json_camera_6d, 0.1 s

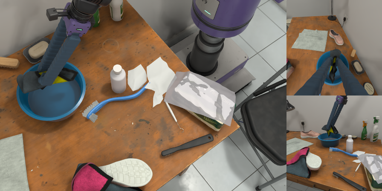R -329 -72 1088, -51 49 71, -28 -87 40, 10. Camera 1153, 3 -43 -90
{"arm": {"position": [-0.329, -0.072, 1.088], "rotation": [-0.813, -0.008, -0.583, -0.280, -0.872, 0.402], "gripper": 0.010}}

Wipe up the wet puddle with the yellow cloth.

{"arm": {"position": [-0.329, -0.072, 1.088], "rotation": [-0.813, -0.011, -0.582, -0.276, -0.873, 0.402], "gripper": 0.005}}
